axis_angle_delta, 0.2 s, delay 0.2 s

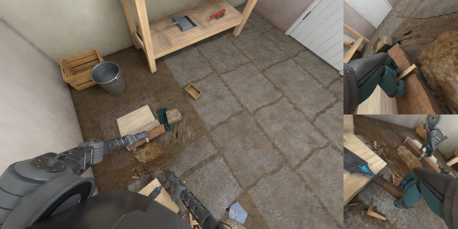R 79 -22 71, -3 -6 -100, 33 94 -7, 34, tips 15 21 125, 21 69 126, 4 71 125, -12 70 122. L 285 333 65, 10 13 -99, -81 58 -1, 10, tips 17 -29 106, 17 -65 108, 6 -43 75, -10 -40 66. Base. Camera 211 24 1155, 33 15 -93, 42 -91 0

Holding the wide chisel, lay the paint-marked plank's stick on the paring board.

right position: 0.0 0.0 0.0; gripper: 2.3; thumb: 0.0 0.3 0.0; index: 0.0 -0.5 0.0; middle: 0.0 -0.8 0.0; ring: 0.0 -0.9 0.0
left position: 0.0 -0.1 -0.2; gripper: 0.4; thumb: 0.0 -0.4 0.0; index: 0.1 0.8 0.0; middle: 0.0 0.1 0.0; ring: 0.0 0.0 0.0
